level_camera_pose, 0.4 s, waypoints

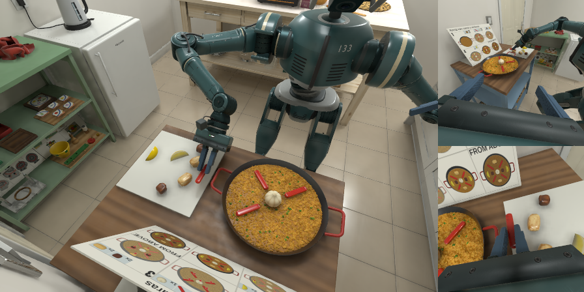R -51 586 411, -31 69 -65, -90 0 43, 15. L 572 429 452, -94 31 -10, -4 22 98, 110. Base. Camera 664, -1 76 65, 100 1 0
R487646353469569435410500543015 L643607363406531490496522598110 B500500500

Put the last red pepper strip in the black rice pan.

R490641352471569434409500541012
